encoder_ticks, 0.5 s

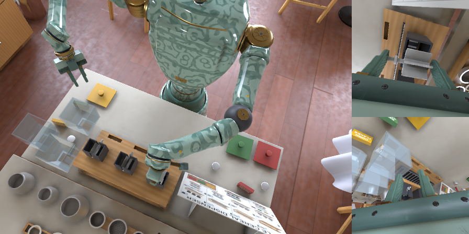R joints 79 93 -75 123 122 -76 -8, 391 -366 262, 23 35 -91, -83 56 0, 32. L joints 90 11 -84 57 116 -110 -8, 598 87 222, 1 1 -100, 100 1 1, 86. Torso joints 330. Base. Camera 790 166 1153, -42 -10 -90, -38 92 7
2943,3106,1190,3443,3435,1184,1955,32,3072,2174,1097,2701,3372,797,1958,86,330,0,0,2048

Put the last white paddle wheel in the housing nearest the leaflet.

2943,3106,1190,3443,3435,1184,1955,32,3052,2177,1098,2704,3340,828,1947,76,330,0,0,2048
